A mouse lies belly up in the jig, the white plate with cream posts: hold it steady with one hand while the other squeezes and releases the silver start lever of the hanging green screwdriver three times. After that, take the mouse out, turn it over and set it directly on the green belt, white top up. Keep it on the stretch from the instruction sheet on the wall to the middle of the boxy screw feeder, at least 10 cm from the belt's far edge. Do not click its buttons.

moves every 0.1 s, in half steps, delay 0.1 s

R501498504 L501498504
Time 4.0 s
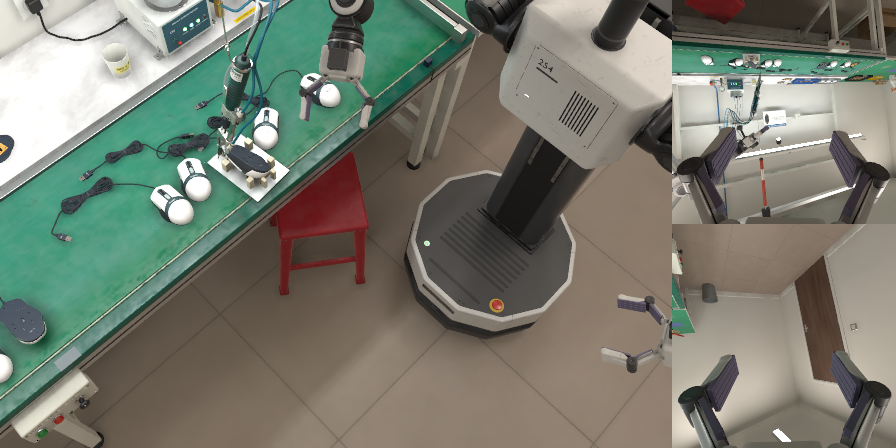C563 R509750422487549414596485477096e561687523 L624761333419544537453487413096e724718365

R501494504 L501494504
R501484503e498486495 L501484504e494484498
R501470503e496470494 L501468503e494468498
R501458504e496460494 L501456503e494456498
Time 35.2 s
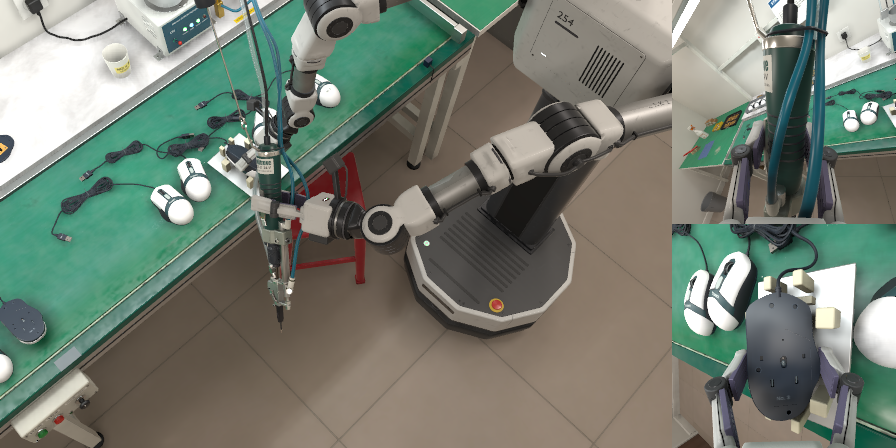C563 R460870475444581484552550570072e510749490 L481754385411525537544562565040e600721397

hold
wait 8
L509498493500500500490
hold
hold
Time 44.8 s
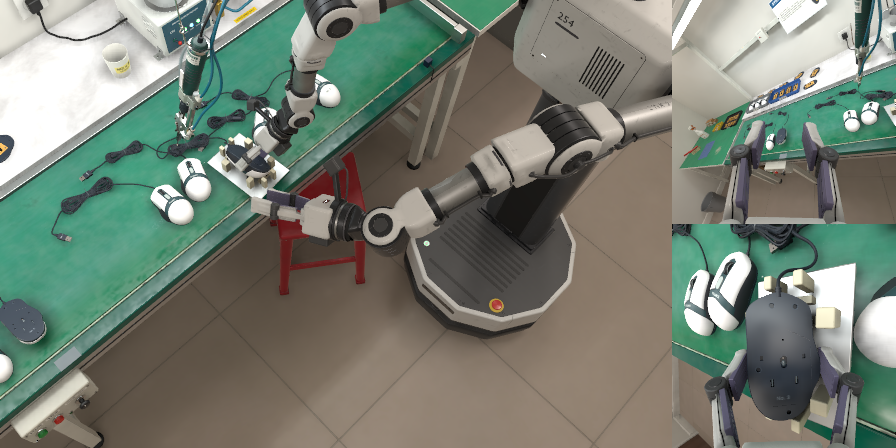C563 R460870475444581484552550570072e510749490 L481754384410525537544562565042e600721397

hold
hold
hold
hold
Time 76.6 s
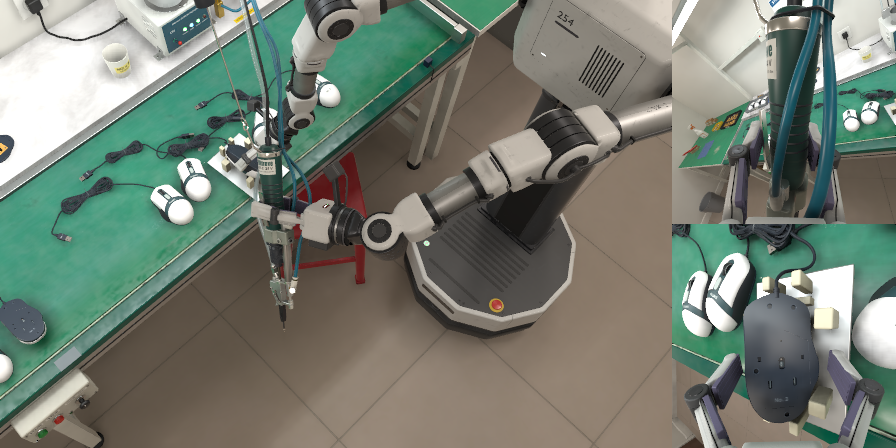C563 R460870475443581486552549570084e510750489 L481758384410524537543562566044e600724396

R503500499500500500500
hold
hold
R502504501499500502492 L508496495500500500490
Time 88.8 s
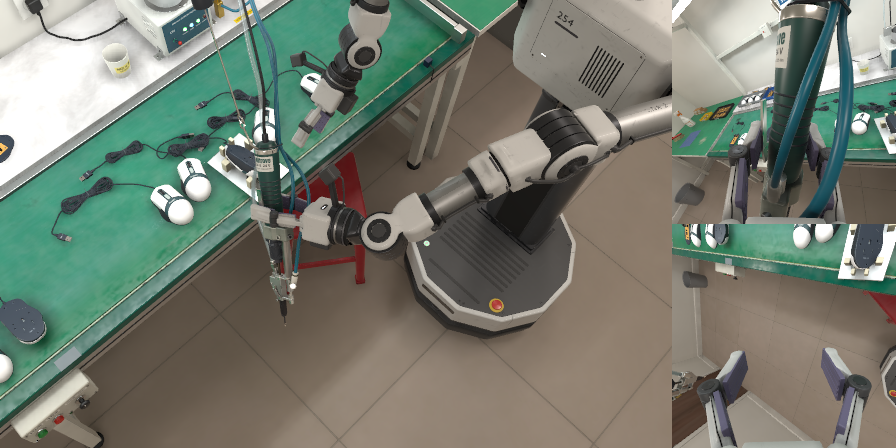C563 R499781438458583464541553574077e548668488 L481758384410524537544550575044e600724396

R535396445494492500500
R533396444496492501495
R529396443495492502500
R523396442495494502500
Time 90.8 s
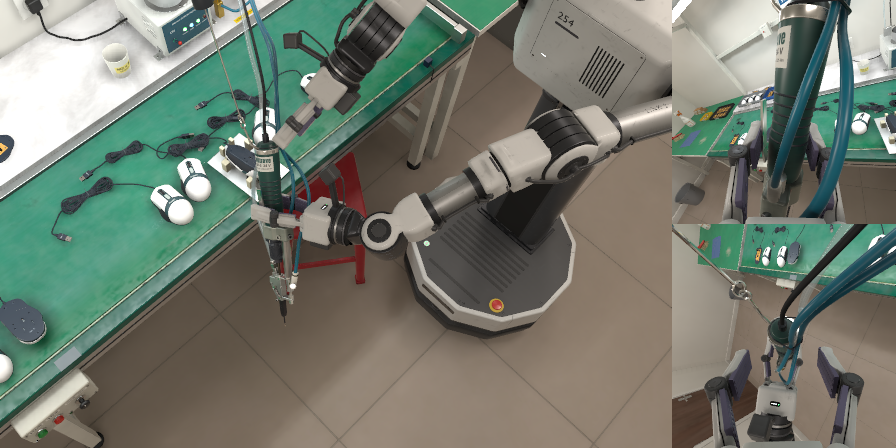C563 R491731404441571463530563572072e575660475 L481758384410524536544550575044e600724396

hold
hold
R501504496500498500500
R496512492502496501500
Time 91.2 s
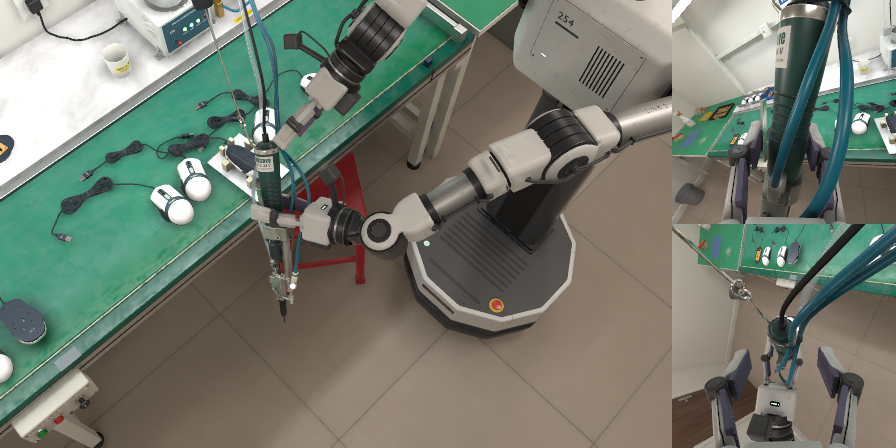C563 R491732404441571462530563572073e575660475 L481758384410524537544550575044e600724396

R488526487501494503500
R479534482501494503500
R476538478
R476536478
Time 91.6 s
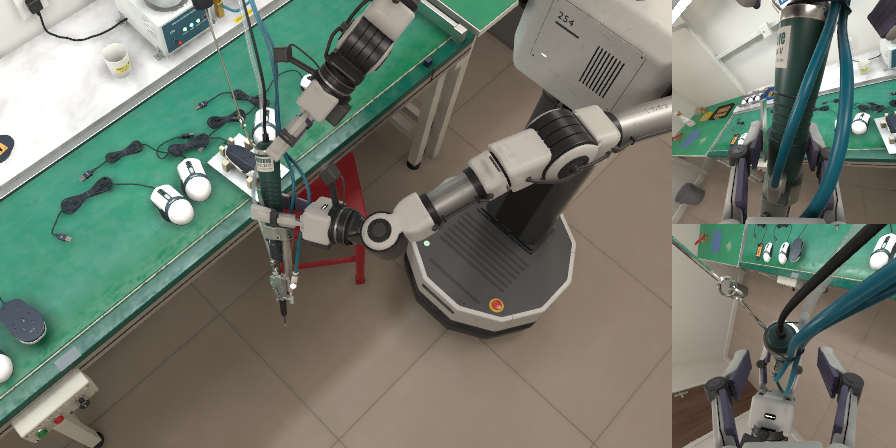C563 R487738401442571461527562574073e571663473 L481758384410524536544550575044e600724396

R479530482
R482524485
R490516488
R496508492
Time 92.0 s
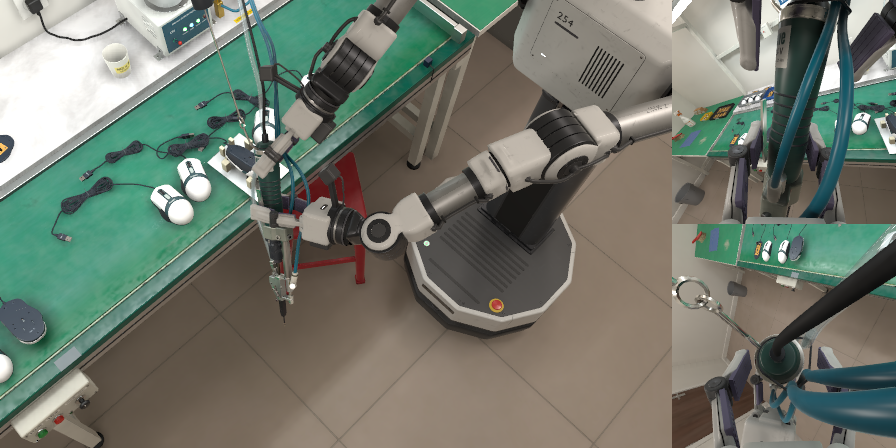C563 R481744397442571461527562574073e564668469 L481758384410524536544550575044e600724396

R501504496
hold
R505498498
R505498498500500500460
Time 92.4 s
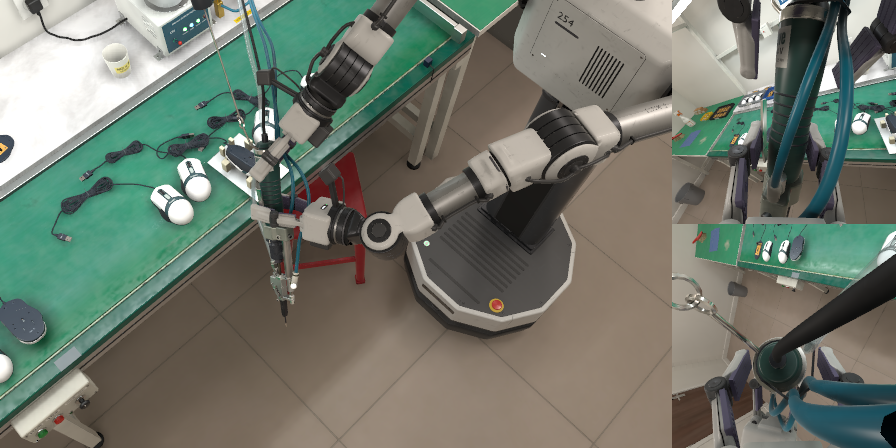C563 R481745397442571461527562574073e562670468 L481758384410524536544550575044e600724396

R505498498500500500460
R504498499500500500460
R504498499499500502460
R506500500500500500461
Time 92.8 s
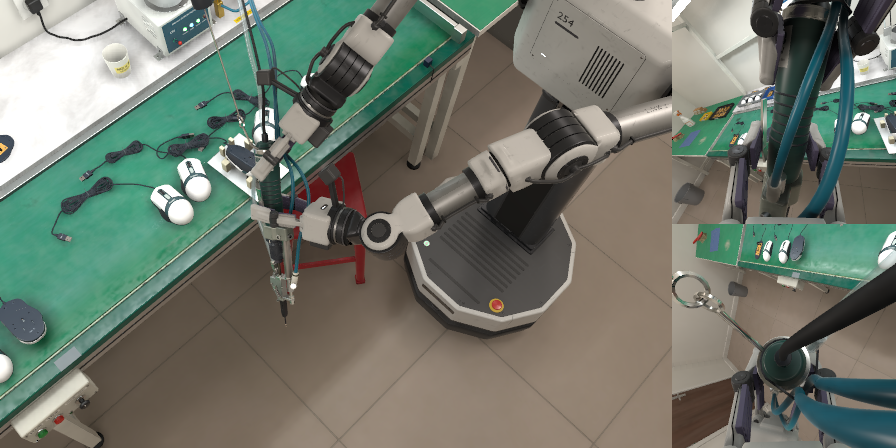C563 R481745397442571461527563573038e563670468 L481758384410524537544550575044e600724396

hold
hold
hold
R504500499
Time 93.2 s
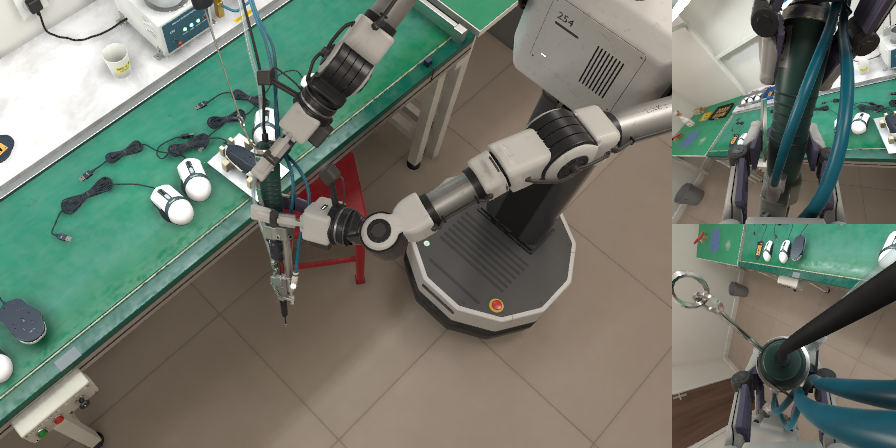C563 R481745397442571460527563573038e563670468 L481758384410524537544550575044e600724396

hold
R504500499502500501500
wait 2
L511492493502500501530
hold
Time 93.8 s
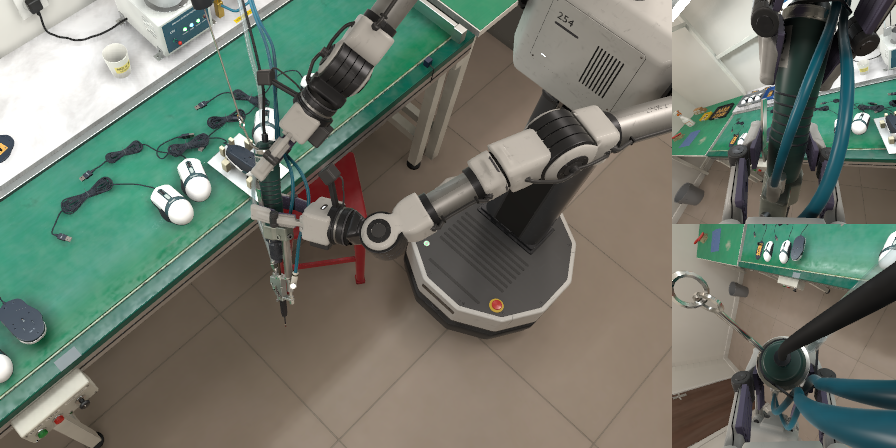C563 R481745397441571461527563573038e563670468 L481758384410524537544550575044e600724396

hold
hold
L511498500
L523494496
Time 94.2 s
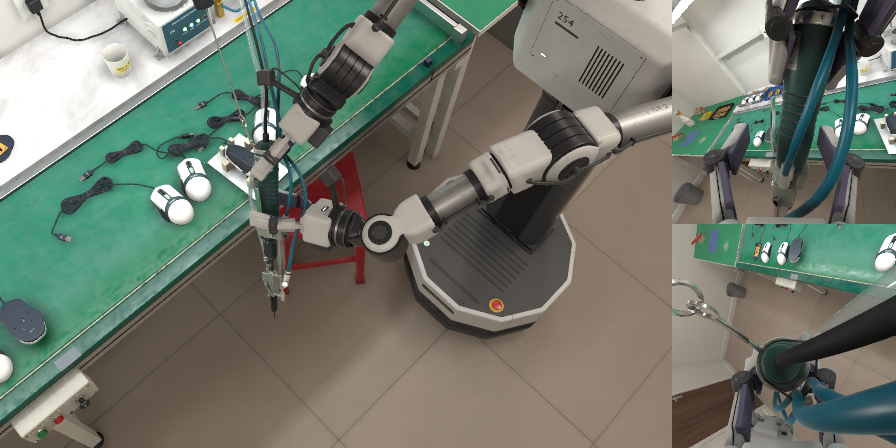C563 R481746397441571462527561574038e563670468 L481758383410524537544549575074e600724396

R506496496 L536490490
R506498500 L553486483
R505504508500500500500 L563484480
R505514521504504501500 L558484481
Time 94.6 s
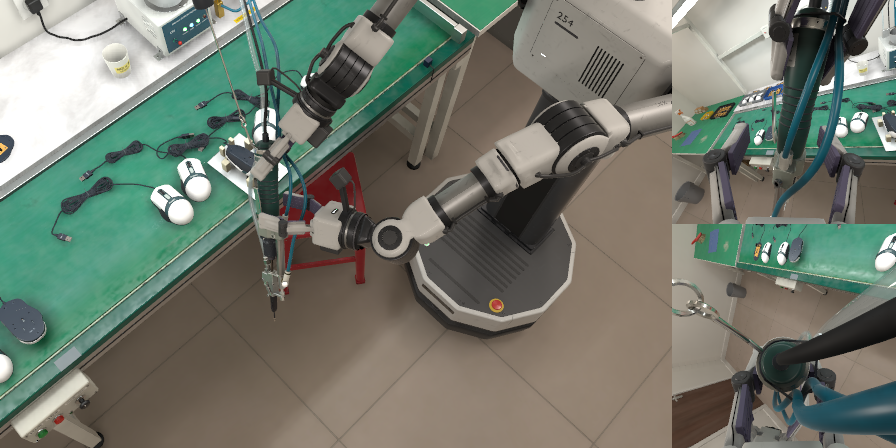C563 R480746398441571462527562574038e562670468 L487756381410524537543549575074e602715396

R503526537508506501500 L544488484
R505536555511506500500 L524494492
R506548577516508502500
R513546586516508502500
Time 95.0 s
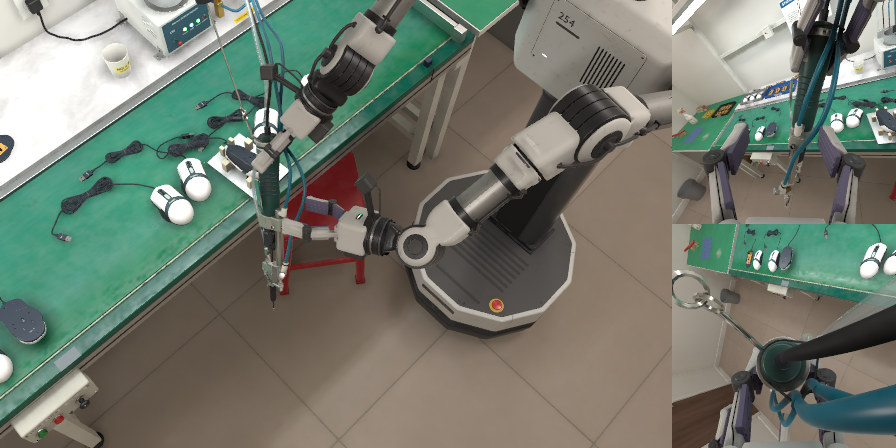C563 R481751405439573468529557576038e562669470 L495754378410523536543549575074e605706396

R520542592515510499500
R525536594516510497500
R528530593516510497500
R530528594516510497500
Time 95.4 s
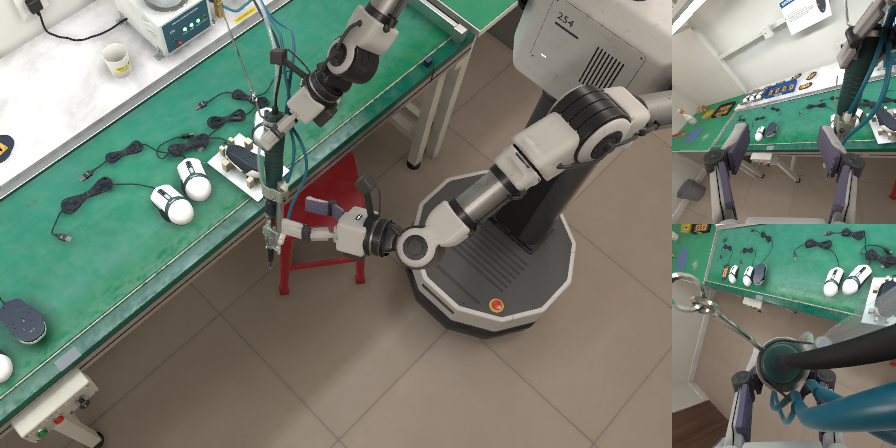C563 R483760424437576482534547582038e561666475 L495754378410524537544549575074e605706395

R527526595515510499500
R526524597515508499500
R526524599516508497500
R526522599518510498500
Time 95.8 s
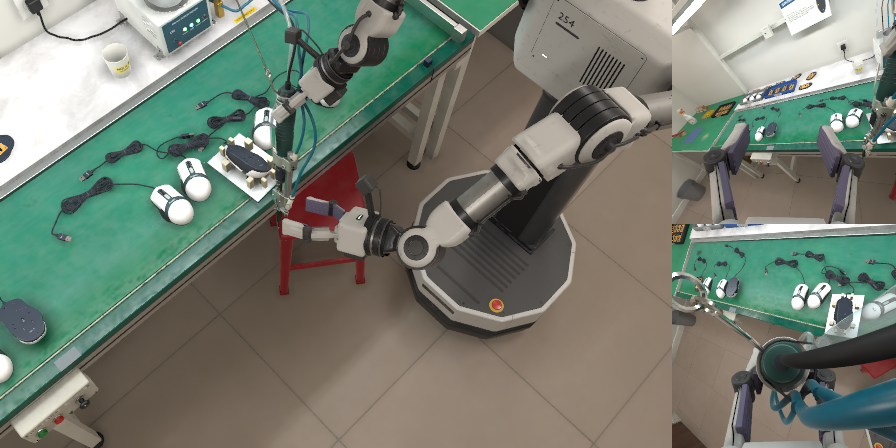C563 R487766444437577496539536585038e559663482 L495754378410524537544549575074e605706395

R523524600517510500500
R516524597516510502500
R505526598518510502500
R482532589518512504500
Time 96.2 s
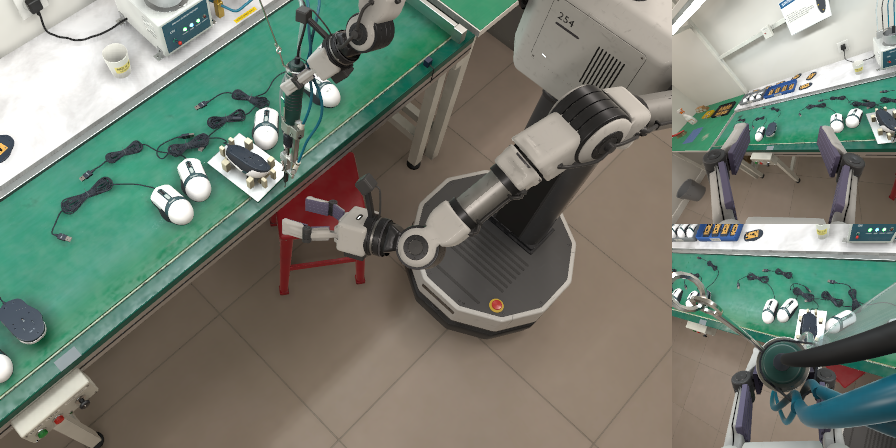C563 R491771464437577510544525586038e552663493 L495754378410524537544549575074e605706395

R460534575516512508500
R434532548515514512500
R416528521510512514500
R410526497505510515500 L505498498
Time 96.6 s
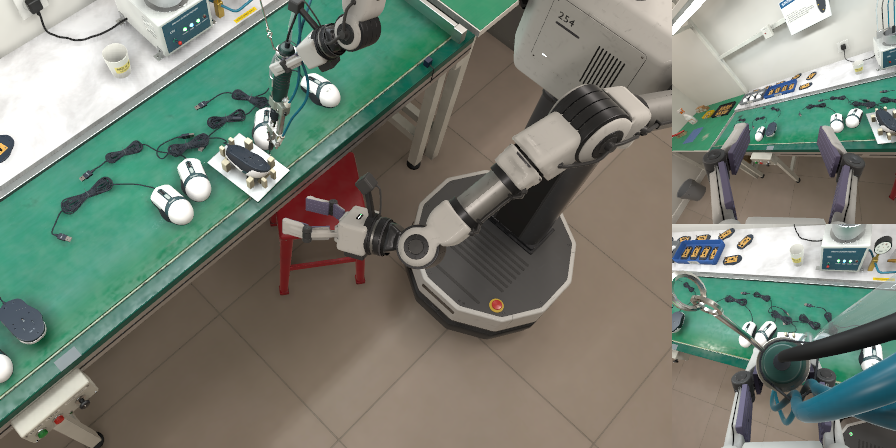C563 R482778480434571525550517585038e537671501 L495754378410524537544549575074e605707395

R414526486504508512500
R435522485503506510500
R457518489502504507500
R481510495
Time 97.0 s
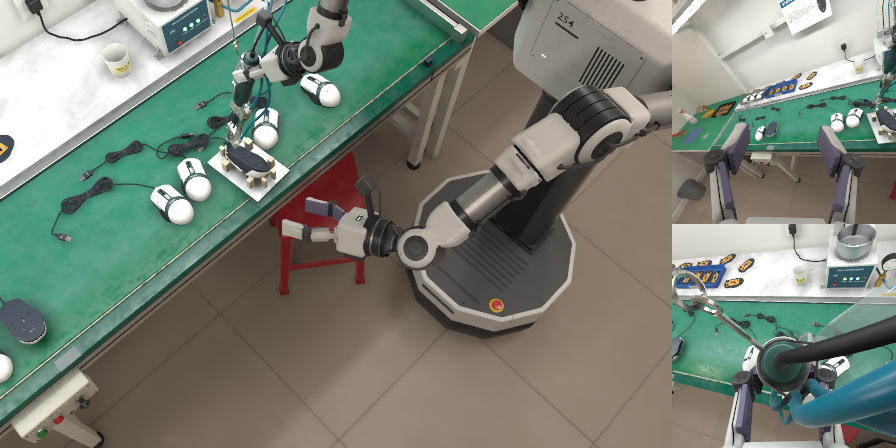C563 R464784478429563532554519582038e528682495 L495754378410524537544549575074e606706395

R496502499499500502500
hold
hold
hold
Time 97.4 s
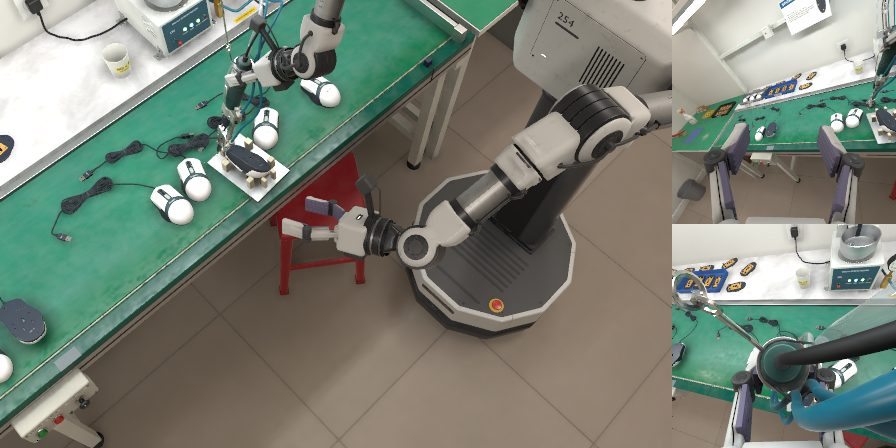C563 R461785477428562532554520582038e527685494 L495754378410524537544549575074e606706396

hold
R502496501 L504498499
R502496501 L504498499
hold
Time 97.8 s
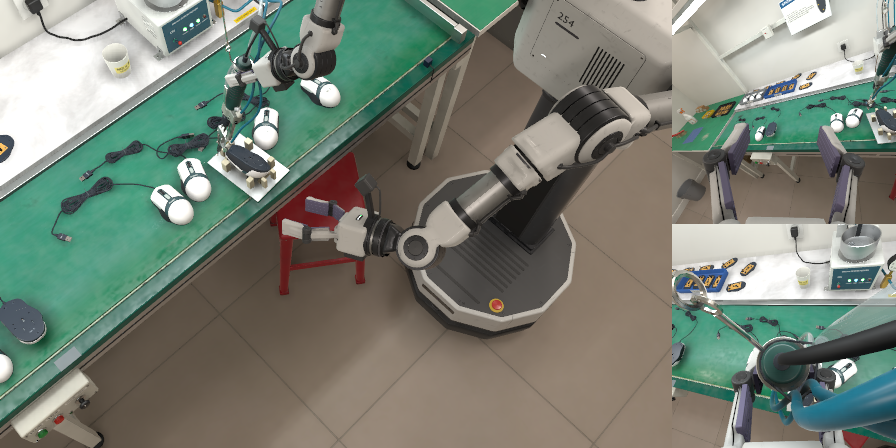C563 R461785477429562532554520582038e527685494 L495754378410524537544549575074e606706395

hold
hold
hold
R504496499500500500532 L509506503508500496500
L514516507517500489497
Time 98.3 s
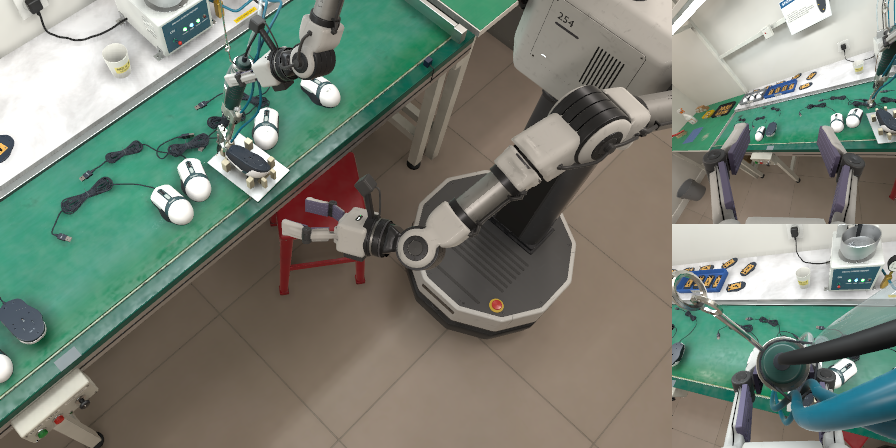C563 R461785477429562532554520582038e527685494 L495754378410524537544549575074e606707395

R510492497 L521532512532502482500
R517486495 L524542515543502475496
R530474488 L528550517549502471500
R545462480 L529550519550502469500
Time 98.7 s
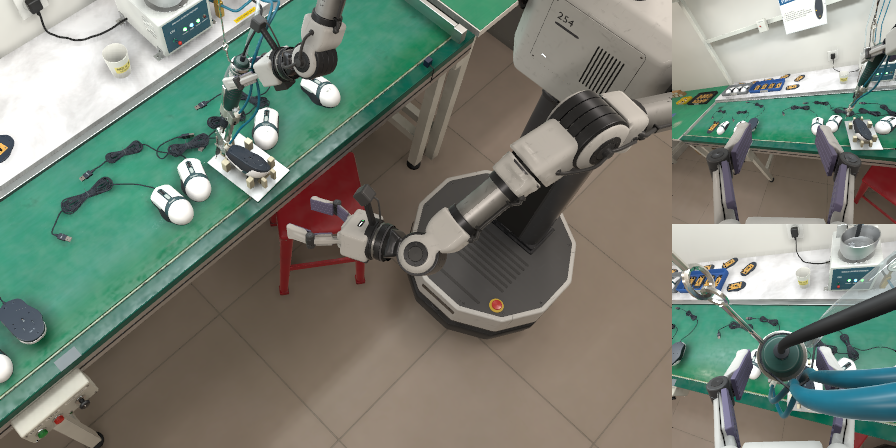C563 R462784477429562532554520582070e528683493 L498760380413526543549526583070e605709394

R564456470498500495500 L531548520550502469500
R576462462494500487500 L531548520549502471497
R569500457487500472500 L531548520550502469500
R553546453480500456504 L529548519550502469500
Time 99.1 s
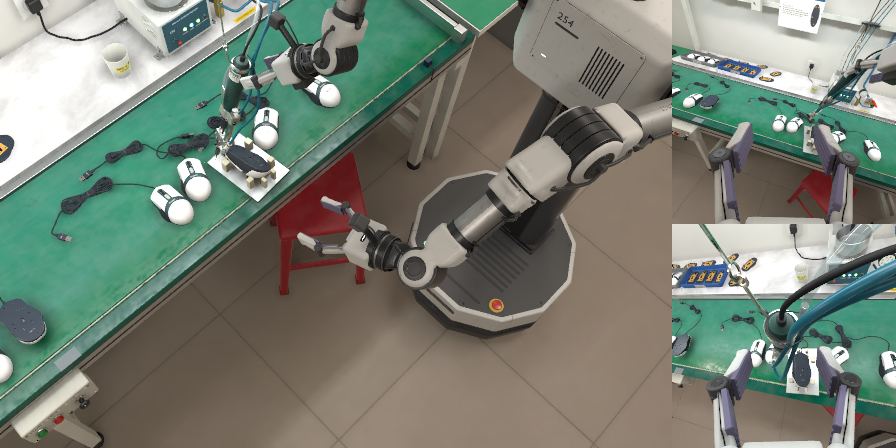C563 R474776471431566530554519582070e539674488 L503771384420527553551484585067e605715391

R536580454476500449500 L527550520550502469500
R526594456472498447508 L525550520550502469500
R523600461468496452500 L527550520548502467500
R523604466467496456504 L529548519548502467500
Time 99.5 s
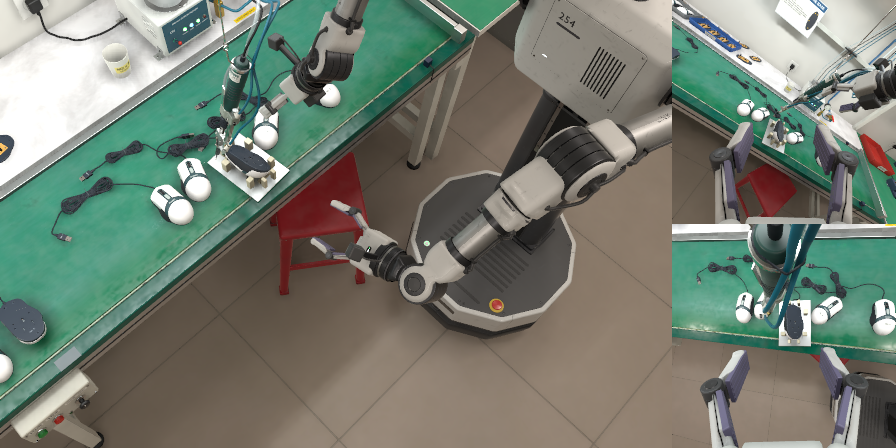C563 R482790461457588519560513579078e537678485 L509782388426523563543444571067e604724388

R521604471467496462500 L531544520550502469500
R517606476465496468503 L532546518550502469500
R509600486464496481500 L530546517548502468500
R502592494467496490500 L529546519548502468500
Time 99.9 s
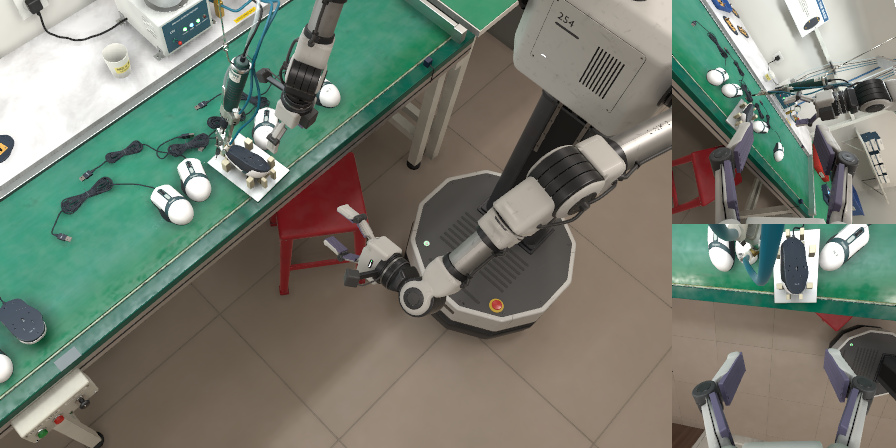C563 R486812454483598497561513578086e524692488 L514792391432516571527415545067e604734385

R498576506473498499500 L529544519548502468500
R495566513476498506504 L530542517547502470500
R493556519481500512500 L525532513536502477500
R494550523484500513500 L518520509525502484500
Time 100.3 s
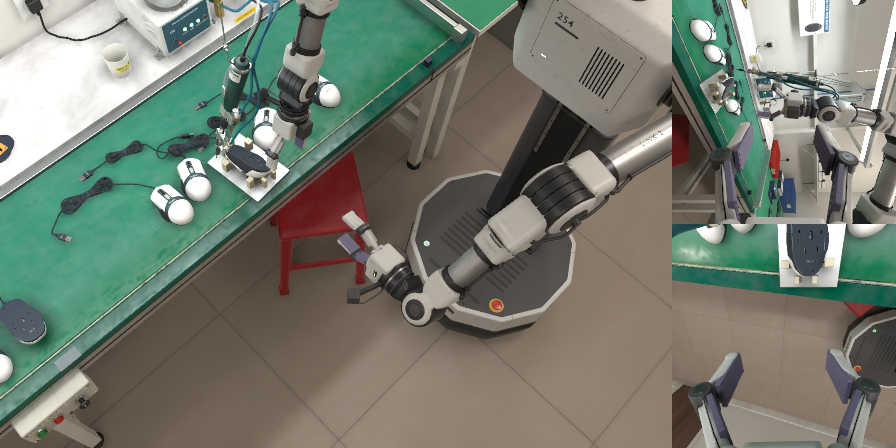C563 R485829454486596477560527575090e516705492 L519802395435505576505401512067e605745384

R490550528488502517500 L511508506
R485554535490504522500
R473558545497508526500
R462566557504512531503 L504498501500500500500
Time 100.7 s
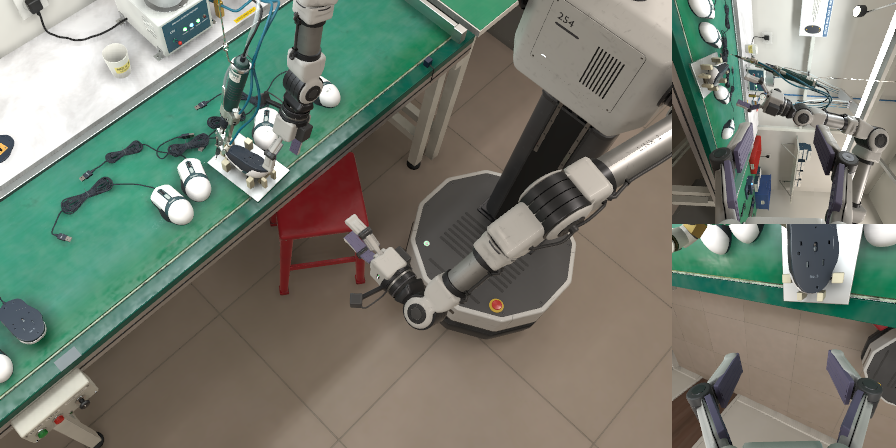C563 R481841459475591468557541571090e511716496 L521805396436502577498400500067e605749384

R456564567512514536500 L504498499
R455558571519516537500
R466542558519514530500
R477526539514510520500
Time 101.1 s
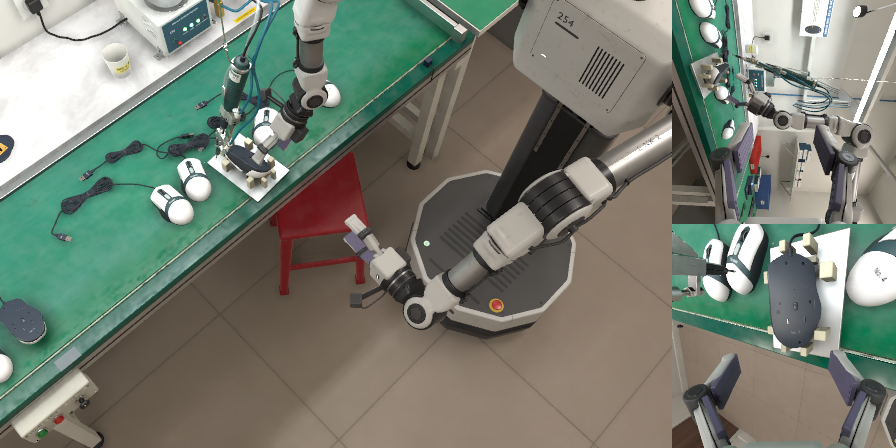C563 R472855472452585477553549569093e508731495 L521806396436502577498400500067e605750383

R491510518507506511500
hold
R502498501502500501500
hold
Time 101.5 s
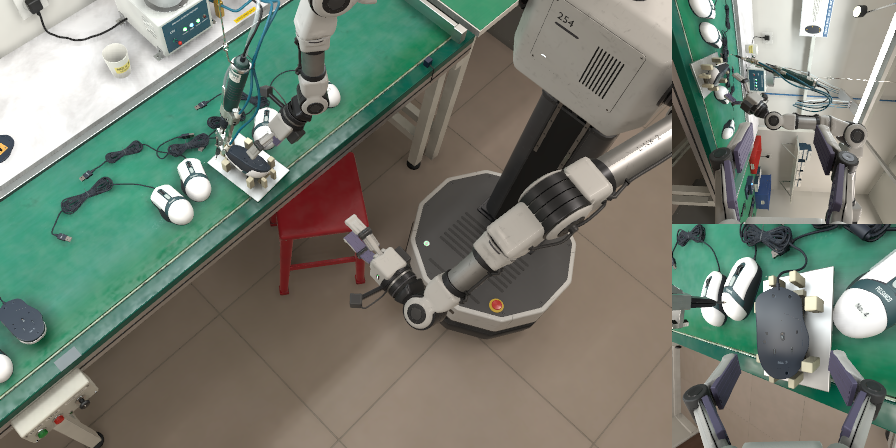C563 R469858477443581485552550570093e508736493 L521805396436502577498400500067e605749383

hold
R504496499
hold
L504496501
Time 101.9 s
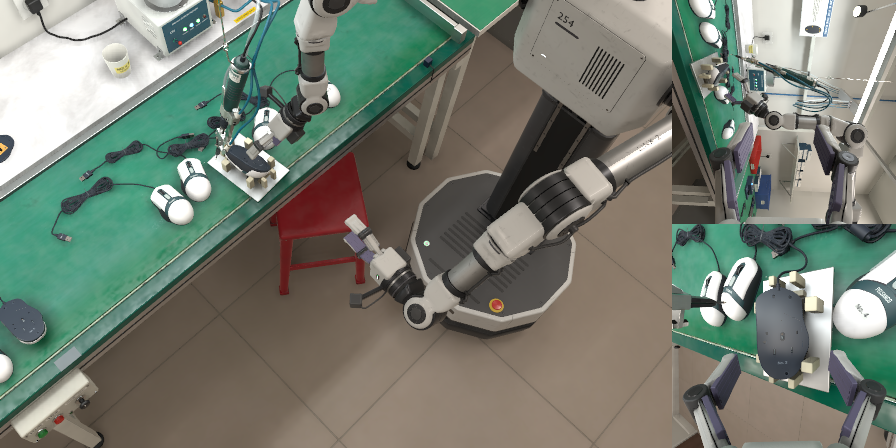C563 R469858477443581485552549570093e508736493 L521806396436502577498400500067e605750383

L503496503
R502498501
L506496502
hold
hold
